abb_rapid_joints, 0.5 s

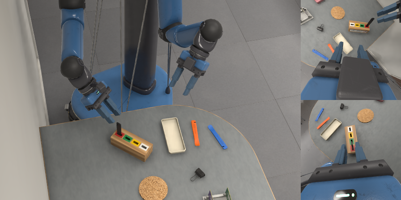R joints -36 45 52 37 -72 123, 565 300 142, -1 70 -71, 100 1 0, 28. L joints 59 4 134 42 -113 -39, 383 454 211, 66 -10 -74, -10 -99 4, 47. Torso joints 710. Camera 1390 880 1549, -54 -29 -79, -51 86 4
T_ROB_R: MoveAbsJ [-36.4,45.5,52.1,36.9,-71.7,122.5], vmax, fine, tool0;
T_ROB_R: g_MoveTo 28.3;
T_ROB_L: MoveAbsJ [59.2,4.2,134.1,42.2,-112.6,-38.5], vmax, fine, tool0;
T_ROB_L: g_MoveTo 47.2;
Set_torso [709.7];

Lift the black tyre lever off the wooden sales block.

T_ROB_R: MoveAbsJ [-38.3,50.4,36.2,39.0,-61.7,116.9], vmax, fine, tool0;
T_ROB_L: MoveAbsJ [59.3,4.1,134.1,42.2,-112.6,-38.7], vmax, fine, tool0;
